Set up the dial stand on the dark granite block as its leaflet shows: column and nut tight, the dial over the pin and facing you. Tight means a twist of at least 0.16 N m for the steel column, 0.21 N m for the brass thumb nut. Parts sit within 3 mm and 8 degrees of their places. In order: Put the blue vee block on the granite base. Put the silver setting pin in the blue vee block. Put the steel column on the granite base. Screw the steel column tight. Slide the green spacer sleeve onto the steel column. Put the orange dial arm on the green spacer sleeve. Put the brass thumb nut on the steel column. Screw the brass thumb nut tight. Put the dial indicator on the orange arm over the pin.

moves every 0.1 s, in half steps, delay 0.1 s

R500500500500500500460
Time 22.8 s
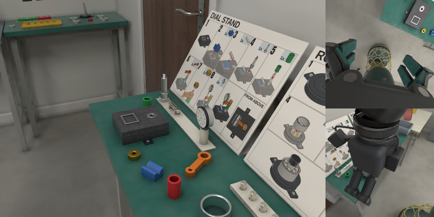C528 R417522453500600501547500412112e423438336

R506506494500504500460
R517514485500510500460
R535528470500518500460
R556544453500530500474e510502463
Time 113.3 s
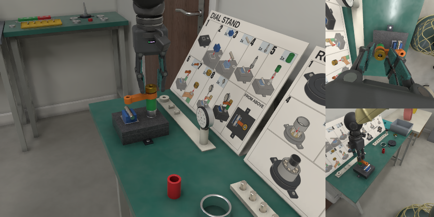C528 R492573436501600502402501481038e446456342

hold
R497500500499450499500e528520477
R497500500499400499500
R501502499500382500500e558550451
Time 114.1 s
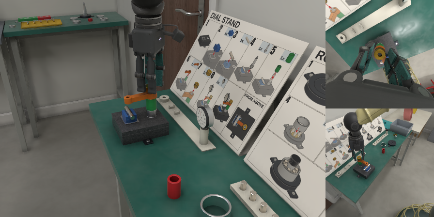C528 R492573436501600501476501403038e459467331

R500500500500388500500
R499502501500388500500e536548477
R499500501500390500500e533548479
R499500501499392499500e529546481
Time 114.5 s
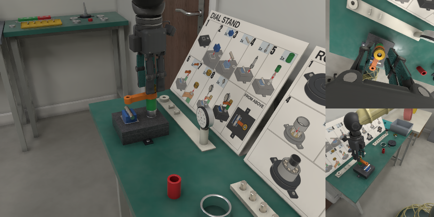C528 R492573436501600502548501412038e467478324

R500500500499392499500
R499500501500392500500e524540487
R499500501500392500500
R500502500500392500500e522540488
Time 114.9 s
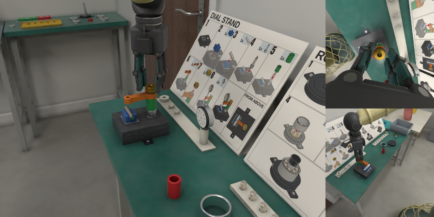C528 R492573436501600501599500484038e473487321

R499502499500392500500
R500500500500392500500e518538490
R499498501500392500500
R499500501500392500500e515536493
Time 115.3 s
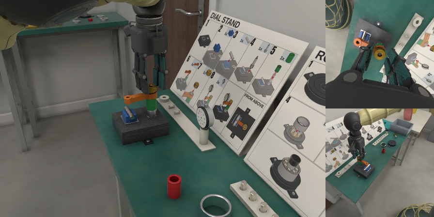C528 R492573436500600501579499561038e477495318

R499500501500394500500
R500502500500396500500e514532494
R500500500500398500500
R499502501500398500500e511530494
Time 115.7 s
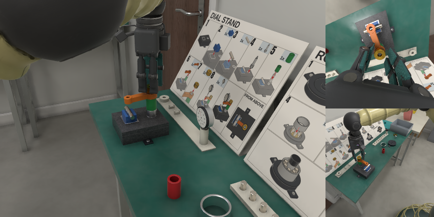C528 R492573436500600501512499599038e480502317

R499500501501396499500
R500500500501396499500e510528496
R499498499500400500500
R499502499499420499500e507522498
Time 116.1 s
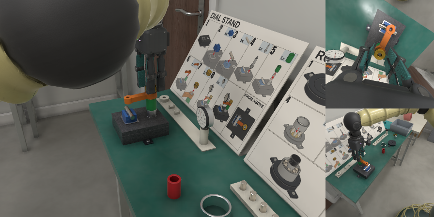C528 R492573436500600502447499585038e482508316

R499500501500446500481
R499500501500472500500
hold
hold
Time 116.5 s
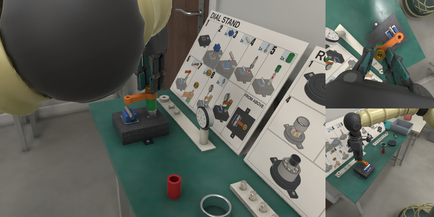C528 R492573436501600501416500554027e483511316

R500498500500500500500
hold
R500498500500500500490
hold
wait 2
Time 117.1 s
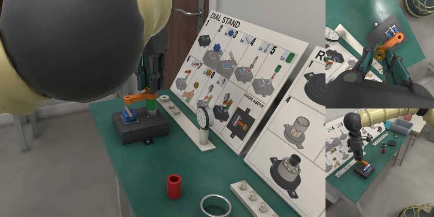C528 R492573436500600501416500554026e483511316

hold
R499498501500544500500e499494501
R499498501500586500500
R500498500500602500500e492474503
R500498500500604500500
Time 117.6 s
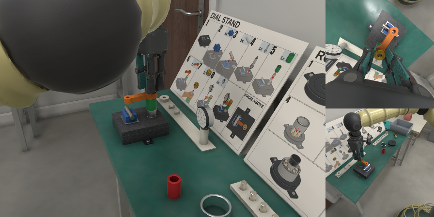C528 R492573436500600501444499583026e483509316

R500498500500604500500e490474502
R500498500500604500500
R500498500500604500500e490474504
R500498500500604500500
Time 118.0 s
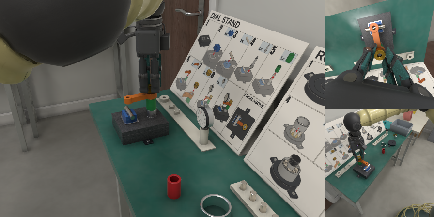C528 R492573436500600501519499598026e481503317

R500498500500602500500e487472505
R500498500500604500500
R500498500500606500500e485468507
R500498500500608500500
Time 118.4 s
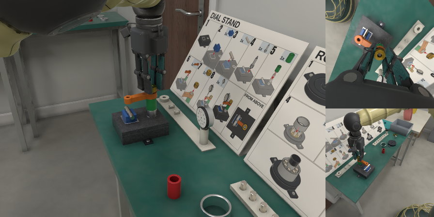C528 R492573436500600501582499557026e478496318

R500498500500610500500e483466509
R499498499499608501500
R499498499499608501500e480462512
R499498499500608500500
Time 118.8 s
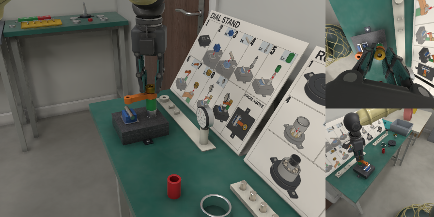C528 R492573436500600501598500479026e474489320

R499498499500608500500e476460513
R499498499499608501500
R499498499499610501500e472458520
R499498499500612500500
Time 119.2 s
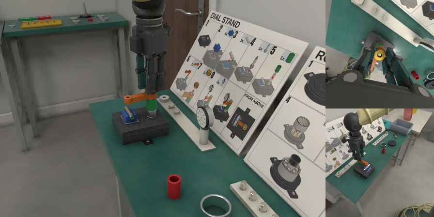C528 R492573436500600501552501415026e469480324

R499498499500614500500e465454525
R499498499500614500500
R499498499500614500500e458452532
R500498500500618500500e456452538
